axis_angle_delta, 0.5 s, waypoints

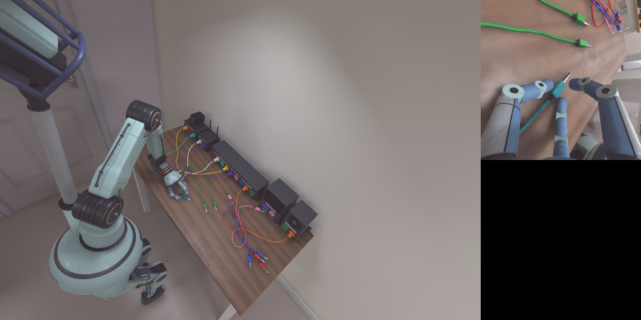R 348 35 821, 17 -75 -64, -79 -49 37, 29, tips 0 -22 146, 20 11 146, -19 12 146. Base. Camera -31 -554 1889, 56 41 -72, 72 -67 18

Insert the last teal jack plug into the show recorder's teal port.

position: 0.0 0.0 -0.3; rotation: 0.15 0.41 0.90 0.2; gripper: 0.3; thumb: 0.0 1.1 -0.2; index: -1.2 -0.8 -0.5; middle: 1.3 -0.9 -0.4
base: 0.0 0.0 0.0
